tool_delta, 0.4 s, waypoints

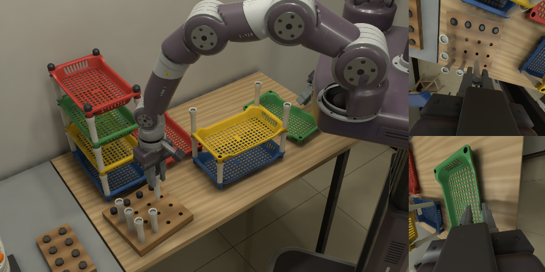R 347 980 1369, -59 81 -7, 62 50 61, 25. L -147 863 858, -2 100 0, 74 1 67, 22. Base. Camera 1037, -1 64 77, 100 2 0

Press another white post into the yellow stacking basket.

R500500500 L484634443499499500479 B500500500
